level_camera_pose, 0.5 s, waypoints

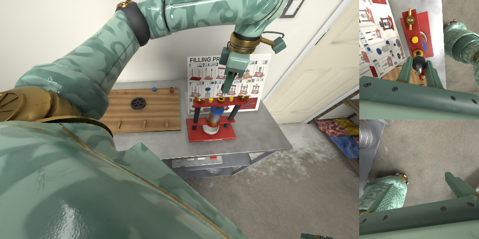R 526 637 -142, 0 100 0, 77 0 -64, 110. L 160 267 329, 1 100 0, -35 0 -94, 28. Base. Head 40 55. Camera 1359, 0 82 58, 100 0 0
R632659214500600500577500436110 L540567332501600500465500406028 B500500500 E500500

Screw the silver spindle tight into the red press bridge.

L540568333500600500465500406015 E498500
